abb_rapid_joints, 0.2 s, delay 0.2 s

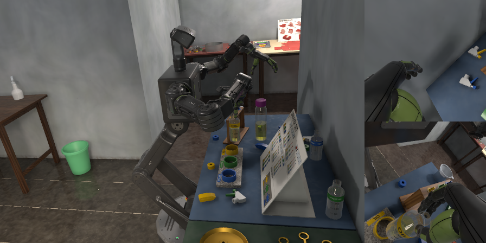R joints 94 56 -81 126 124 -70 -43, 295 -112 1033, 1 0 -100, -36 93 0, 18, tips 15 30 124, 24 63 125, 7 63 125, -10 43 55, -22 42 51. L joints 67 66 -32 120 75 -91 32, 449 290 1117, 10 -2 -99, -97 21 -11, 96, tips 15 21 118, 21 -115 119, 4 -115 120, -13 -116 116, -29 -113 96. Torso joints 404. Base. Camera 392 -1496 1642, -23 88 -41, 97 20 -11
T_ROB_R: MoveAbsJ [94.3,56.4,-80.7,126.5,123.6,-70.3,-42.7], vmax, fine, tool0;
T_ROB_R: g_MoveTo 18.3;
T_ROB_R: Set_thumb [15.0,29.9,123.9];
T_ROB_R: Set_index [24.3,63.3,125.5];
T_ROB_R: Set_middle [6.7,63.0,125.3];
T_ROB_R: Set_ring [-10.0,43.1,55.4];
T_ROB_R: Set_little [-21.8,41.8,50.7];
T_ROB_L: MoveAbsJ [67.4,66.4,-32.4,120.2,75.1,-90.8,32.0], vmax, fine, tool0;
T_ROB_L: g_MoveTo 96.0;
T_ROB_L: Set_thumb [15.5,20.9,117.9];
T_ROB_L: Set_index [20.9,-114.7,119.1];
T_ROB_L: Set_middle [3.7,-115.0,119.9];
T_ROB_L: Set_ring [-12.9,-116.0,116.0];
T_ROB_L: Set_little [-28.5,-113.0,95.9];
Set_torso [404.1];
Set_base [0.0,0.0,0.0];

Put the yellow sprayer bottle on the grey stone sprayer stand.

T_ROB_R: MoveAbsJ [90.2,54.7,-82.0,127.0,124.9,-73.5,-54.9], vmax, fine, tool0;
T_ROB_R: g_MoveTo 3.4;
T_ROB_R: Set_thumb [17.1,55.1,114.8];
T_ROB_R: Set_index [21.3,49.5,120.9];
T_ROB_R: Set_middle [5.2,50.3,119.7];
T_ROB_R: Set_ring [-10.2,43.5,55.3];
T_ROB_R: Set_little [-21.3,41.7,50.6];
T_ROB_L: MoveAbsJ [66.9,66.7,-32.4,120.5,74.9,-90.2,32.1], vmax, fine, tool0;
T_ROB_L: Set_thumb [15.3,21.0,117.8];
T_ROB_L: Set_index [20.9,-114.6,119.2];
T_ROB_L: Set_middle [3.8,-115.4,119.2];
T_ROB_L: Set_little [-28.5,-113.3,96.4];
Set_torso [407.1];
Set_base [0.1,0.0,0.0];
